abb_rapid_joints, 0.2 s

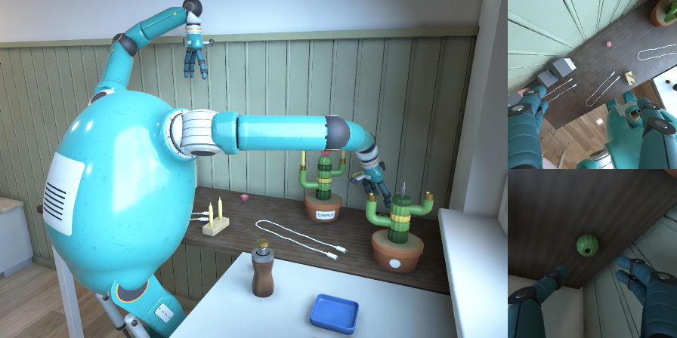R joints 88 70 -81 65 81 -55 -35, 666 -465 837, 38 -15 -91, 54 84 8, 68, tips 0 -43 146, 12 42 146, -12 42 147. L joints 151 71 -87 91 -49 112 -47, 400 186 1256, 0 0 -100, -28 -96 0, 126, tips 0 75 145, 12 -74 147, -12 -74 147. Torso joints 434. Base. Camera -512 -925 1319, 71 64 -30, 67 -75 -1
T_ROB_R: MoveAbsJ [87.9,70.5,-81.2,65.5,81.2,-54.6,-35.2], vmax, fine, tool0;
T_ROB_R: g_MoveTo 68.2;
T_ROB_R: Set_thumb [0.0,-43.1,145.7];
T_ROB_R: Set_index [11.5,42.4,146.3];
T_ROB_R: Set_middle [-11.5,42.1,146.7];
T_ROB_L: MoveAbsJ [151.3,70.5,-86.9,91.2,-49.3,111.5,-47.4], vmax, fine, tool0;
T_ROB_L: g_MoveTo 126.1;
T_ROB_L: Set_thumb [0.0,75.1,145.4];
T_ROB_L: Set_index [11.5,-74.1,146.5];
T_ROB_L: Set_middle [-11.5,-74.1,146.5];
Set_torso [434.4];
Set_base [0.0,0.0,0.0];

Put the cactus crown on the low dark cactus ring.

T_ROB_R: MoveAbsJ [86.7,68.2,-80.9,61.5,81.6,-53.3,-36.7], vmax, fine, tool0;
T_ROB_R: g_MoveTo 67.3;
T_ROB_R: Set_thumb [0.0,-43.0,144.7];
T_ROB_R: Set_index [11.5,41.4,146.3];
T_ROB_R: Set_middle [-11.5,41.0,146.7];
T_ROB_L: MoveAbsJ [151.3,70.5,-86.9,91.1,-49.4,111.5,-47.5], vmax, fine, tool0;
